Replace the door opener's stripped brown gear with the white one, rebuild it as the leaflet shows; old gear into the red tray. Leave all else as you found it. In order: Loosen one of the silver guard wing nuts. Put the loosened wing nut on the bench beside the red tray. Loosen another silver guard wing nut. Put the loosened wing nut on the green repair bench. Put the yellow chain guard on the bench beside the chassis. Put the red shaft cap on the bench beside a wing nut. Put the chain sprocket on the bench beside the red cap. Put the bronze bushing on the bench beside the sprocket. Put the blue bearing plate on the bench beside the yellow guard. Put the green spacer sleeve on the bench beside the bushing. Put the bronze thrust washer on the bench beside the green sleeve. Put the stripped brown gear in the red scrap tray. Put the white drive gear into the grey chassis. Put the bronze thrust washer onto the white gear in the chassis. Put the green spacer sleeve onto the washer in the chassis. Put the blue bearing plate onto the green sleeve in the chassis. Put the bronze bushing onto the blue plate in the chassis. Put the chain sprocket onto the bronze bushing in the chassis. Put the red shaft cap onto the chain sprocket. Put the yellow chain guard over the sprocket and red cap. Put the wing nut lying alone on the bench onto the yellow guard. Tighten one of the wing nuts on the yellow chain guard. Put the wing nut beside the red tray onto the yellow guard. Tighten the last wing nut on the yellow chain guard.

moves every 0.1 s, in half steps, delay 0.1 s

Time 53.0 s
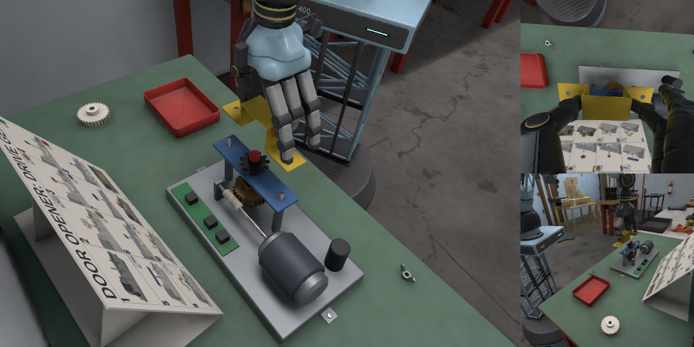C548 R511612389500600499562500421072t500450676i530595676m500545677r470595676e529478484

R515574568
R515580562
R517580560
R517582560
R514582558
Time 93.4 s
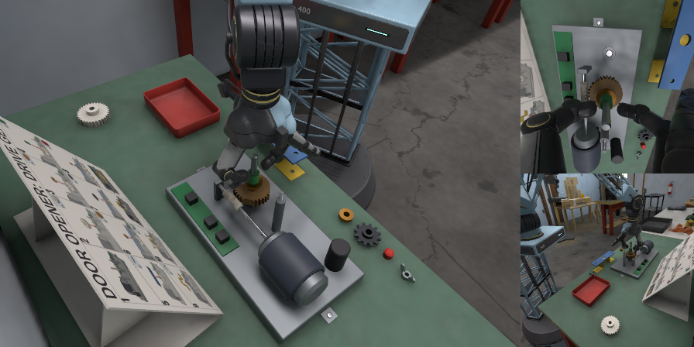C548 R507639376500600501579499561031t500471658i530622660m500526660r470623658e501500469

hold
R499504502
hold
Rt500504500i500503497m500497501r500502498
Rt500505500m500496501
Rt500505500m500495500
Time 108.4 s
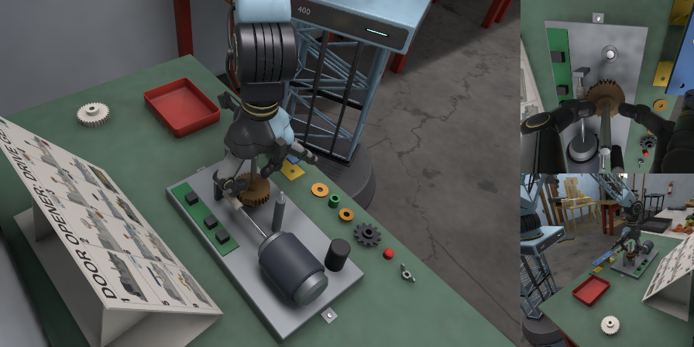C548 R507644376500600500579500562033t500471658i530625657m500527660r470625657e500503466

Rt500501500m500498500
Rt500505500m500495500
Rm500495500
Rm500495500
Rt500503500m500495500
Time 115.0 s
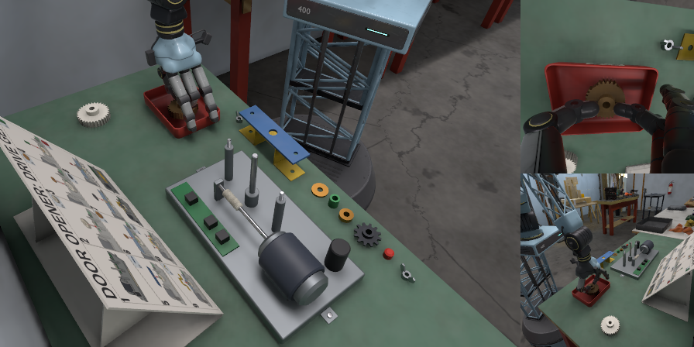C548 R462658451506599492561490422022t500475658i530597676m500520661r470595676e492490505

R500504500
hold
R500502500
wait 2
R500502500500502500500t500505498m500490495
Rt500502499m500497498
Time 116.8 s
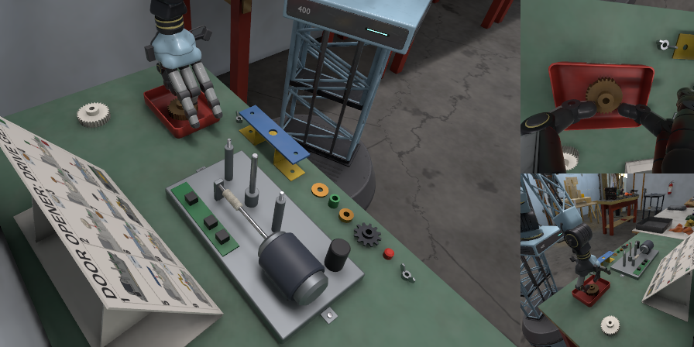C548 R462654451506599492561490421032t500471657i530619662m500527660r470616664e494488506

R431464488502500501500i500504497r500506495
R407478484505502503500
R396492480507502502500i500501499
R392496479505500505500
R390498480505500505500
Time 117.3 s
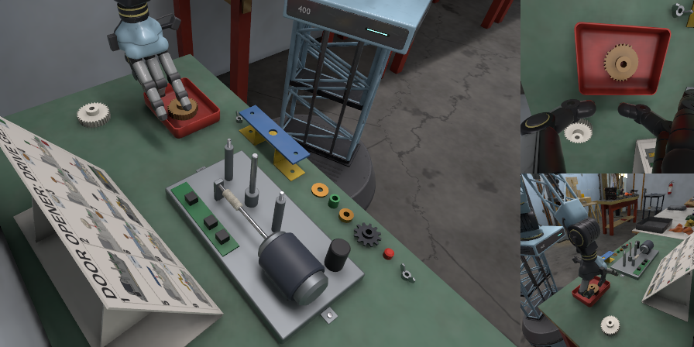C548 R442647447505600495560493421033t500470658i530623658m500527660r470624657e491490506

R392498481505500505500
R394500481505500505500i500503497
R399502482503500505500
R413504482503500505500
R439508486
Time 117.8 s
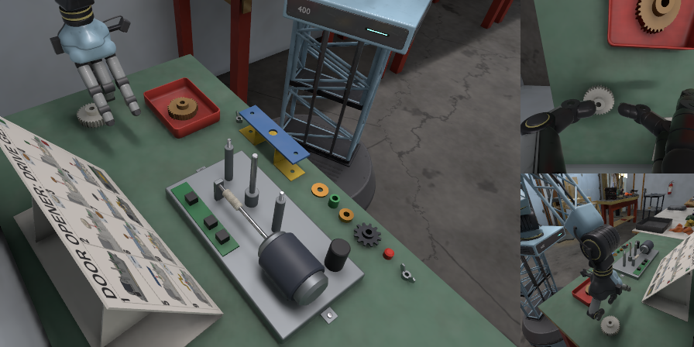C548 R415647442502600499561498421034t500470658i530622659m500527660r470624657e480501501

R464510488
R484508494
R493506498
R498502499500500502500
R500500500
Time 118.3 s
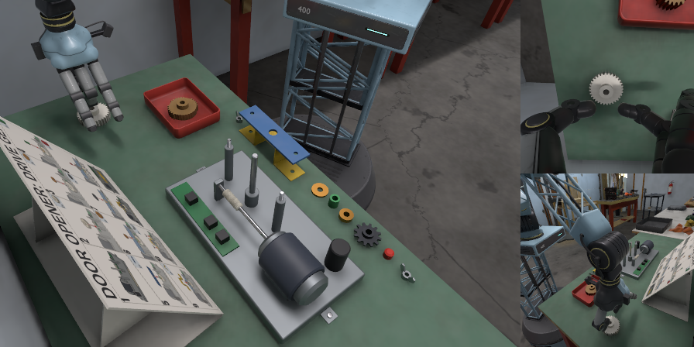C548 R408649440501600500561500421034t500470658i530622659m500527660r470624657e475507499

hold
hold
hold
R503516503
R506534507
R508548506
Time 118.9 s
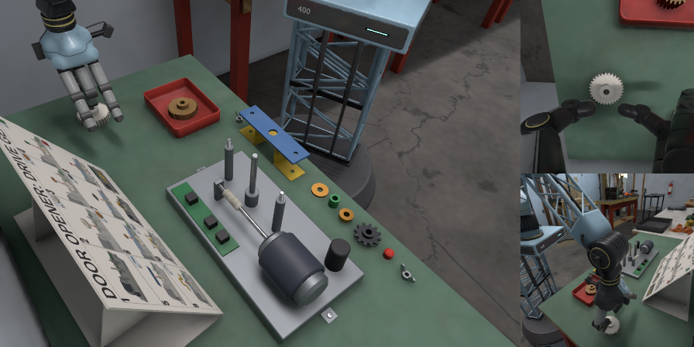C548 R408650441500600500561500421034t500470658i530622659m500527660r470624657e475507498

R505546505
R504532501
R502516501
R500504500
hold
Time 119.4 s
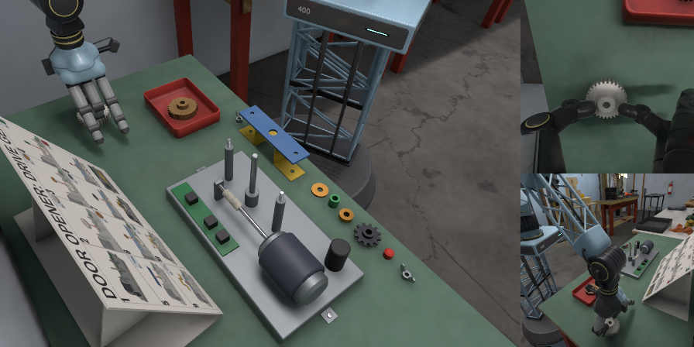C548 R409659442500600500561500421034t500470658i530622659m500527660r470624657e472511497

hold
Rt500502500i500503498m500498500
Rt500505500m500495500
Rt500505500
Rt500504500m500495500
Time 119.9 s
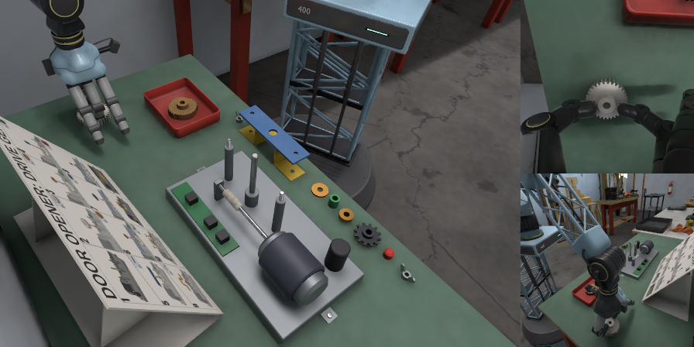C548 R409660442500600500561500421030t500472658i530623658m500525660r470624657e472511497

Rt500503500m500495500
Rt500503500m500495500
Rt500499499m500499500
Rt500501498i500498502m500496498r500499501
Rt500504497i500493506m500492496r500493506
Rt500506497i500493506m500490495
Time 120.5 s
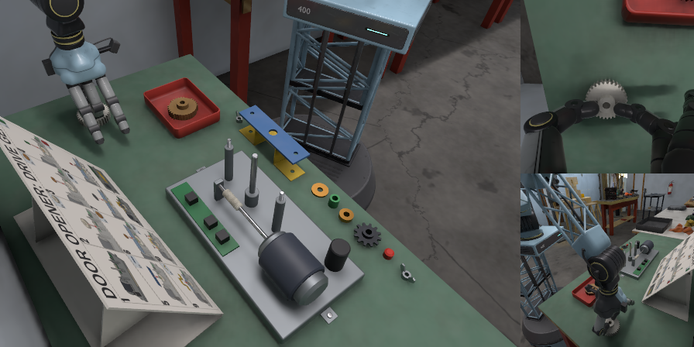C548 R409660442500600500561500421022t500475658i530624657m500520660r470624657e472511497

Ri500492506r500492506
Rt500507497i500492506m500489495r500492506
Ri500492506r500492506
Ri500492505r500492505
Ri500492505r500492505
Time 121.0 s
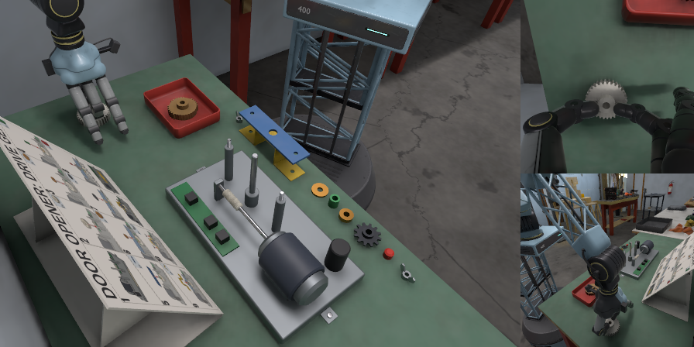C548 R409660442500600500561500421021t500475658i530612667m500520660r470612667e472511497

R500498500i500492505m500488494r500492505
R500492500i500492505r500492505
R504482499i500493504r500493504
R516464490500496500500
R532450480500490500500
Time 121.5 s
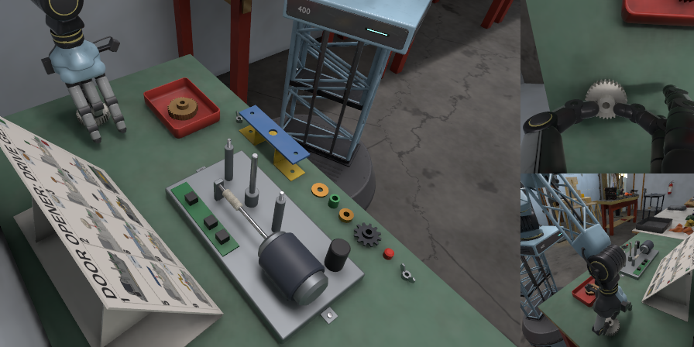C548 R409658442500600500561500421021t500475658i530600674m500520660r470600674e473510497

R550448467500480500500
R560456461500468500500
R573460451500462500500
R578458448500460500500
R583458445500462500500
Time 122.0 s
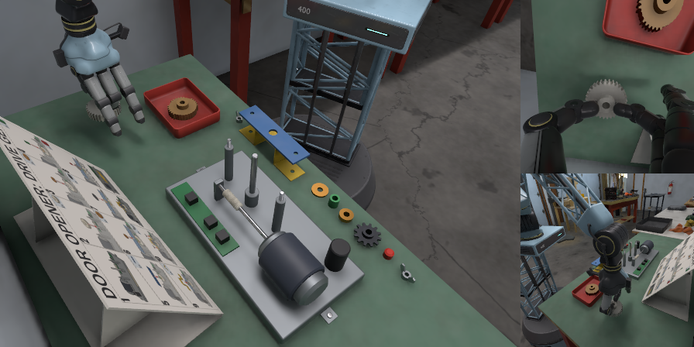C548 R422647433500600500576500435021t500475658i530598675m500520660r470598675e481501497

R584458447500462500500
R583458445500462500500
R585458444500462498500
R581458445501462498500
R582458447501462498500
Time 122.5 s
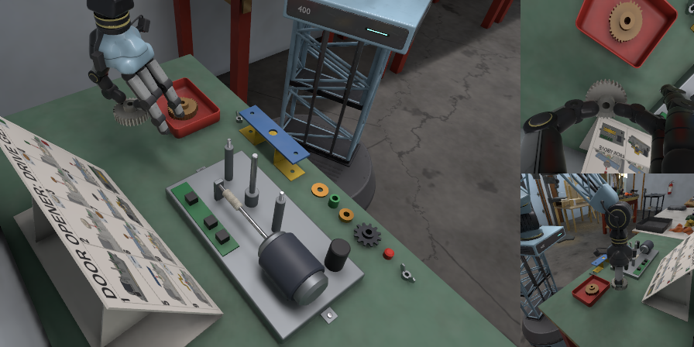C548 R443636419499600499593501464021t500475658i530598675m500520660r470598675e491493495

R583458445500460500500
R584458447500462500500
R583458445500462500500
R583458445500462498500
R583458445500460498500
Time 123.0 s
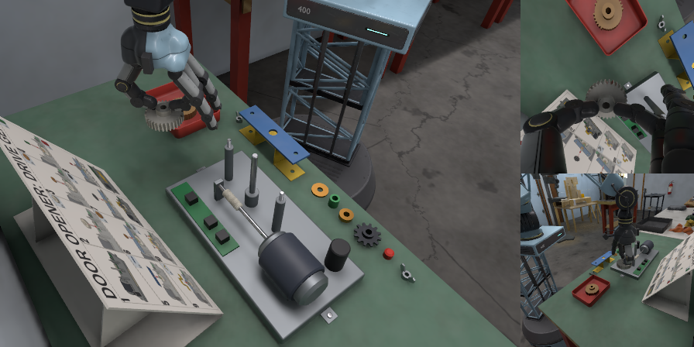C548 R464625405499600500600501498021t500475658i530598675m500520660r470598675e500489492

R582460447500462498500
R582464447500462500500e513498486
R582468447500462500500e510502481
R583476443500462500500e510506473
R587484442500462500500e512510466
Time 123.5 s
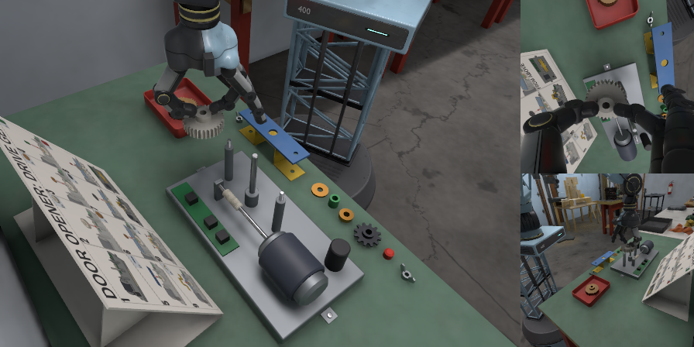C548 R485616391499600500595501532021t500475658i530598675m500520660r470598675e504487488

R585494444500462498500e507514463
R576500450500464498500
R555506464500474500500
R539510476500486500500
R521510487
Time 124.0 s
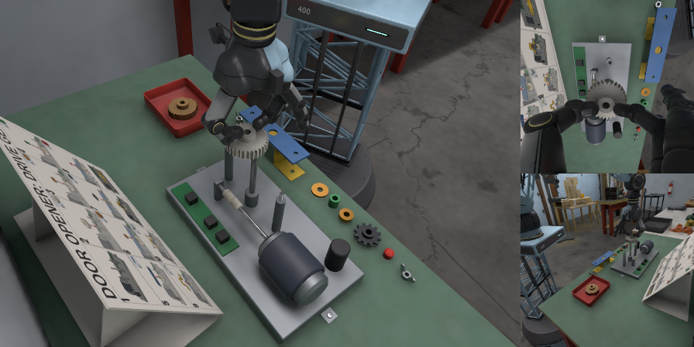C548 R504614378500600500580500560021t500475658i530598675m500519660r470598675e506490479

R507508494
hold
hold
hold
hold
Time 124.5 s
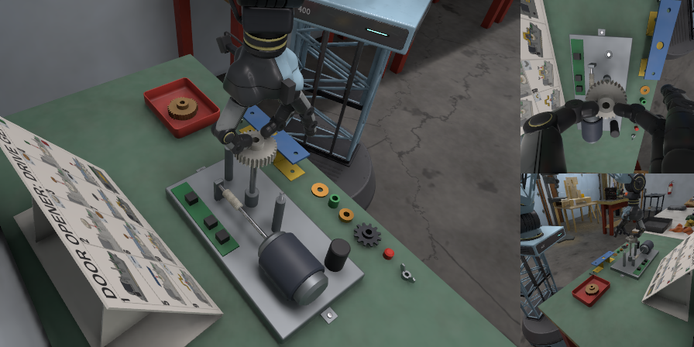C548 R507616376500600500579500561021t500475658i530598675m500519660r470598675e506491477

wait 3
R500502500
R502504501
R502508501
R500508500
R500508500
R500506500
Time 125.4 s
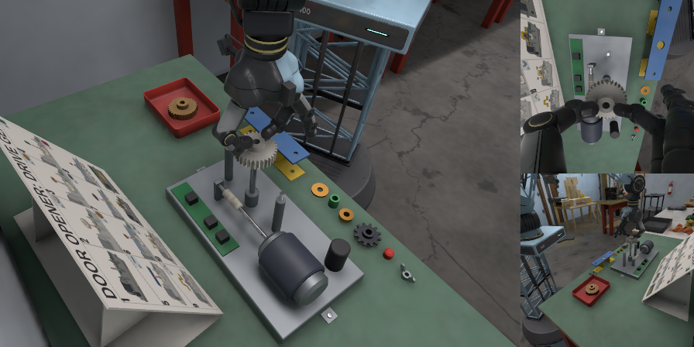C548 R507618376500600500579500561021t500475658i530598675m500519660r470598675e506492477

R500506502
R500508500
hold
R500502500
hold
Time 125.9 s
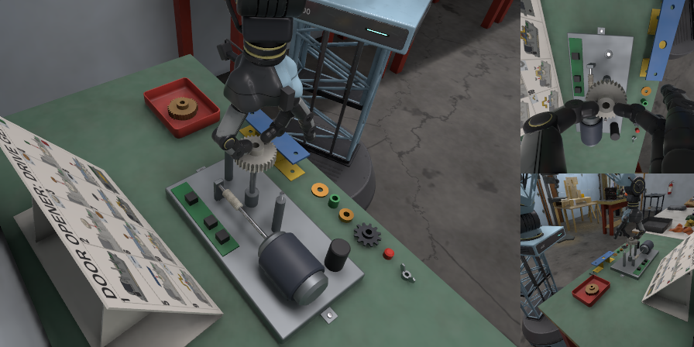C548 R507619376500600500579500561021t500475658i530598675m500520660r470598675e506492476

hold
R500518500
R500536500
R500556500
R500564500
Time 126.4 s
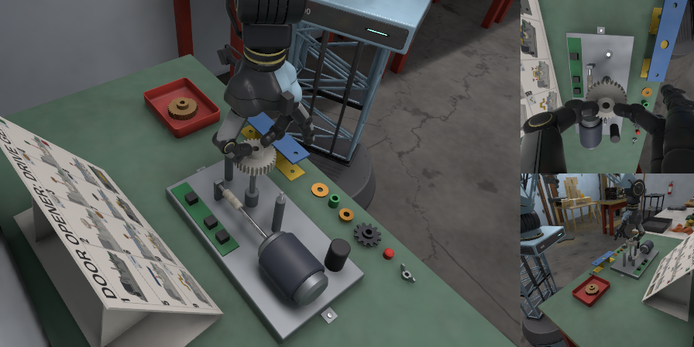C548 R507623376500600500579500561021t500475658i530598675m500519660r470598675e505494475

R500568500
R500568500
R500560500
R500550500
R500532500
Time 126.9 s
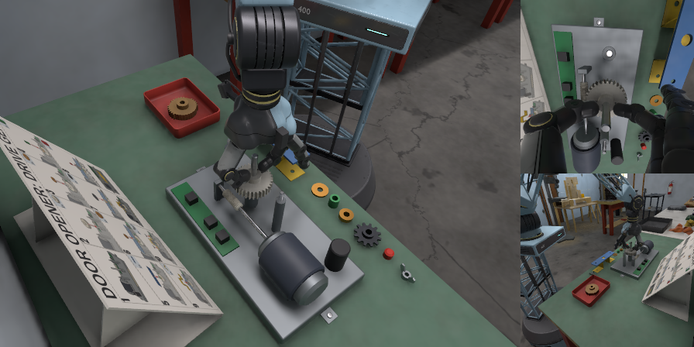C548 R507640376500600500579500561021t500475658i530598675m500519660r470598675e502501468

R500518500
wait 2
Rt500505498i500499500m500491496r500499500
Rt500502499m500497498
Rt500499500i500501500m500501500r500501500
Ri500501500r500501500
Rt500498500m500501500
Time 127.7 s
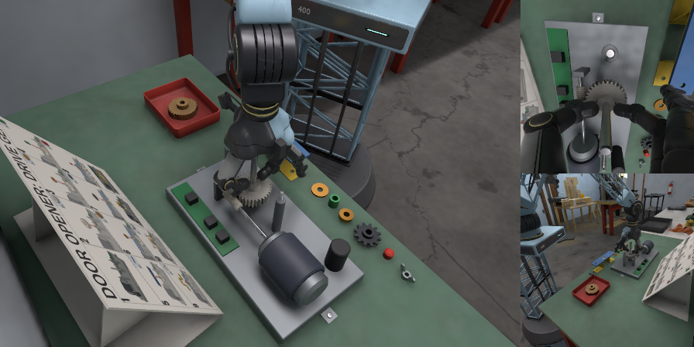C548 R507644376500600500579500561022t500475658i530599675m500520660r470598675e501503466

Rt500497500i500507496m500504500r500507496
Rt500495500i500513492m500506500r500513492
Rt500496500i500518488m500506500r500515491
Rt500498500i500515490r500515490
Ri500512491r500512491
R500486500i500508494
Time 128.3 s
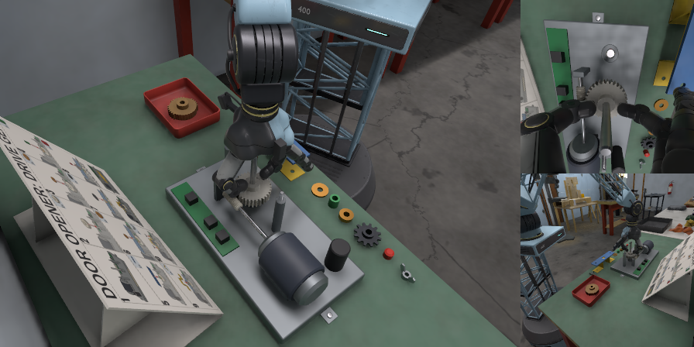C548 R507644376500600500579500561033t500470658i530616664m500526660r470615665e501503466

R500466500r500505496
R500440500i500503497r500504496
R500424502r500503497
R500414502i500503497r500504497
R503416503t500499500i500504496m500501500r500505496
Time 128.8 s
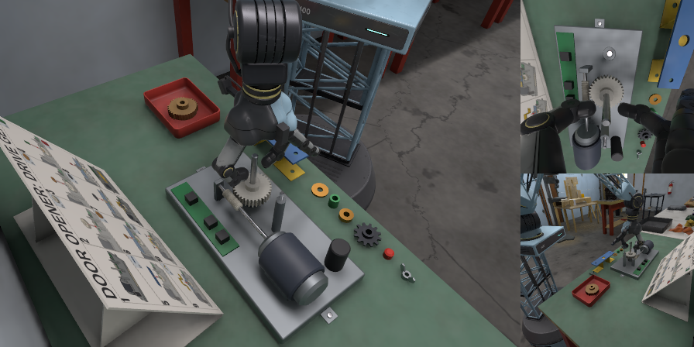C548 R507634376500600500579501561034t500470658i530622660m500527660r470621660e503498470

R527430510t500497500m500504500r500502498
R555450522
R580490534r500501499
R588532538i500503497
R583570535t500499500
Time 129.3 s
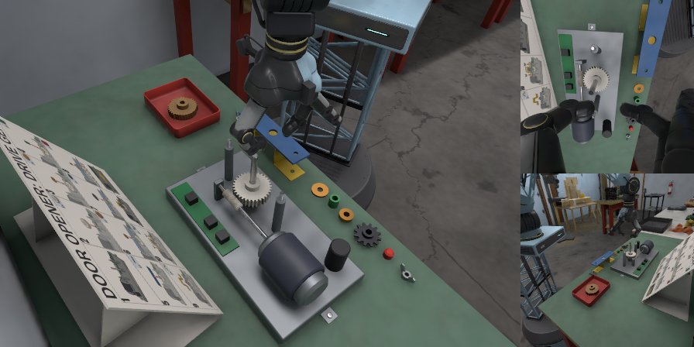C548 R517619380500600499579501561039t500468658i530622660m500531660r470622659e511489478

R574586531r500502498
R564596527i500505496
R560598525
R557598523i500503497
R555592522
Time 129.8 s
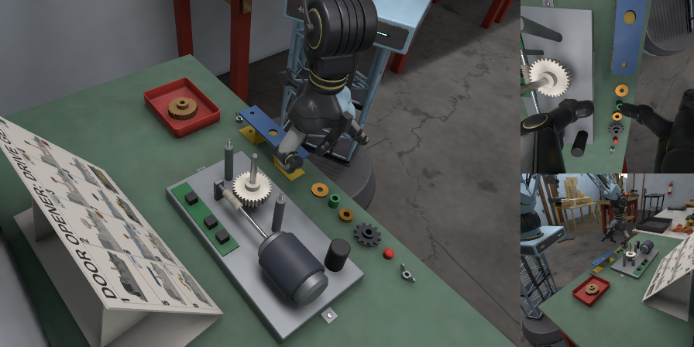C548 R535641388500600500579500561041t500467658i530624657m500531660r470623659e515492469

R543574514r500503497
R529552507
R515530501
R506514499
R503504497
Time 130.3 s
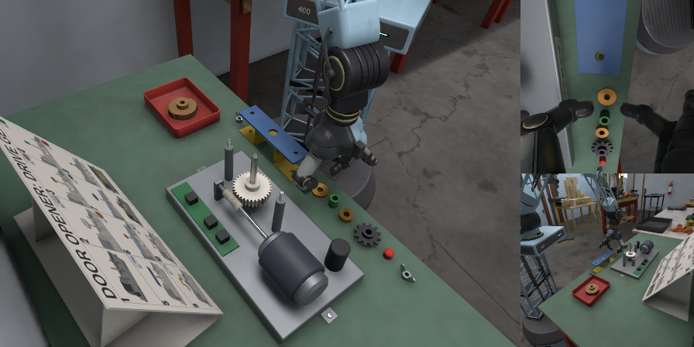C548 R545658391500600500579500561041t500467658i530625657m500531660r470622659e519498457

hold
R500500500
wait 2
R499512502500498498500
R499524502
R498534500
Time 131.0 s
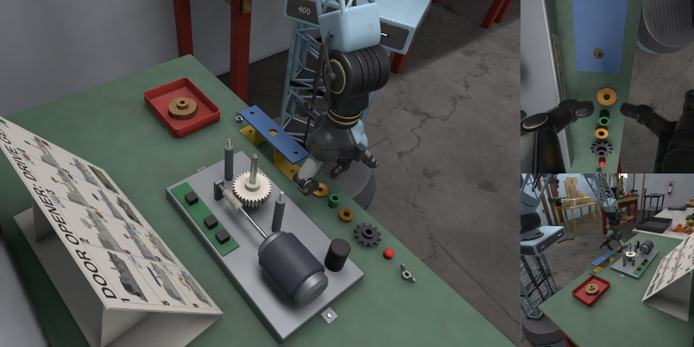C548 R545659391500600500579500562041t500467658i530625656m500531660r470622659e519499457

R502532500
R500522500
R500512502
R500504500
hold
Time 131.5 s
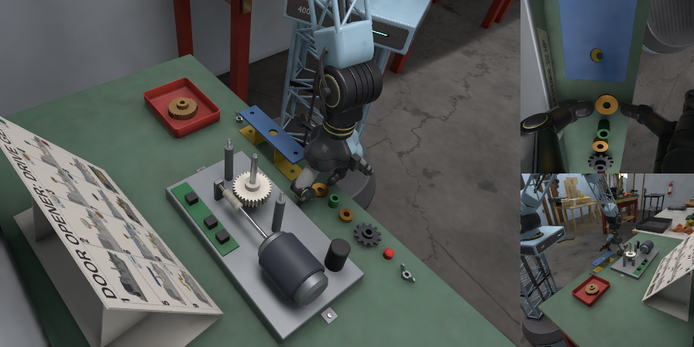C548 R545666391501600500579500562041t500467658i530625656m500531660r470622659e518503453

hold
Rt500504500m500496500r500502498
Rt500506500m500495500
Rm500495500
Rm500495500r500503497
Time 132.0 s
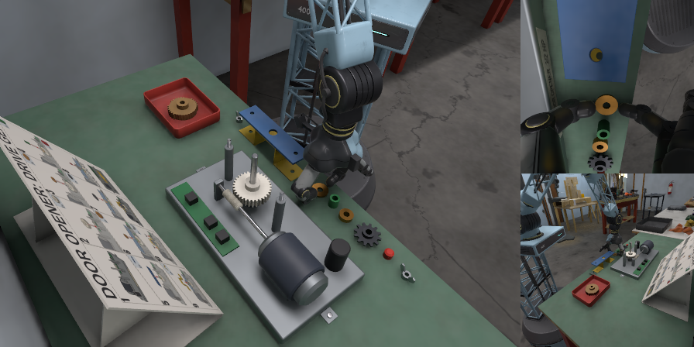C548 R545666391501600500578500562033t500471658i530625656m500527660r470621660e518503452

Rt500503500m500495500
Rt500499499i500499501m500498499r500503497
Rt500502498i500494505m500494497r500501499
Rt500503497i500493506m500492496r500497503
Rt500504498i500492506r500494504
Rt500507497i500492506m500490496r500493505
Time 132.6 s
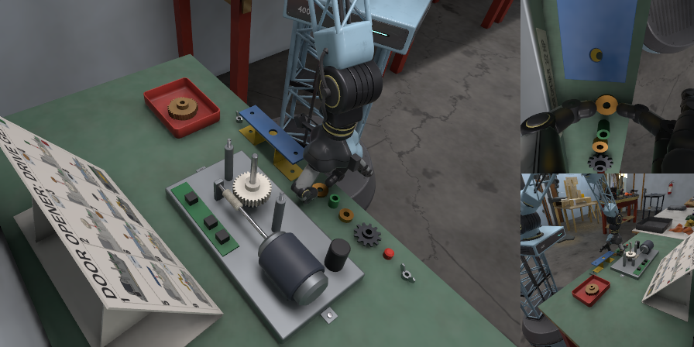C548 R545666391501600500578500562030t500471658i530620660m500524660r470619662e518503453

Ri500492506m500489496r500492506
Ri500492505r500492505
Ri500492505r500492505
R500496500i500492505
R500488500i500492505r500494503
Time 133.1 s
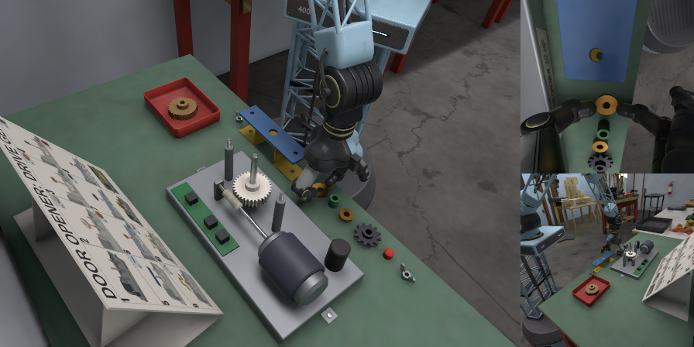C548 R545666391501600500578500562030t500471658i530608669m500524660r470606671e518503453

R493468498i500492505r500494503
R484440494i500493504r500494503
R469418489r500495502
R457408486
R450408481i500499500r500496502
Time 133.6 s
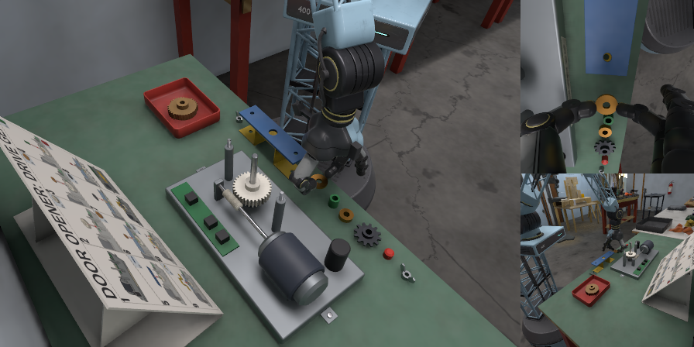C548 R542655390500600499578500562030t500471658i530597676m500524660r470598675e517497460

R448410480
R445410478
R445412478i500498500r500499500
R441416477
R432426473
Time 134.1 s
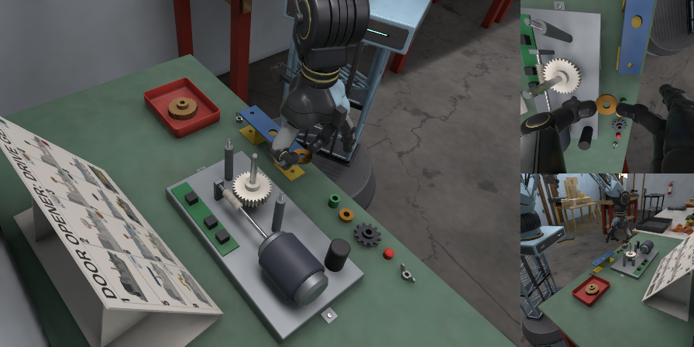C548 R529632385501600499578500562030t500471658i530595676m500524660r470594677e513490473

R423446470
R418474469
R429496472
R450508481
R475512490
